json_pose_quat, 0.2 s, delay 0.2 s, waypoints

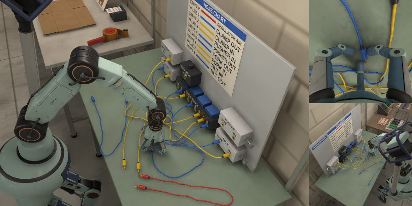R 453 26 1, -5 -2 -100, -74 67 3, 32, tips 0 -24 132, 21 12 133, -21 12 132. Base. Camera 447 -811 1105, 1 72 -70, 100 -2 0
{"arm": {"position": [0.453, 0.026, 0.001], "rotation": [0.027, 0.405, -0.914, -0.002], "gripper": 0.032, "thumb": [0.000, -0.024, 0.132], "index": [0.021, 0.012, 0.133], "middle": [-0.021, 0.012, 0.132]}, "base": [0.000, 0.000, 0.000]}

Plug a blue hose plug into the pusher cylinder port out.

{"arm": {"position": [0.453, 0.026, 0.012], "rotation": [0.027, 0.401, -0.916, -0.002]}}
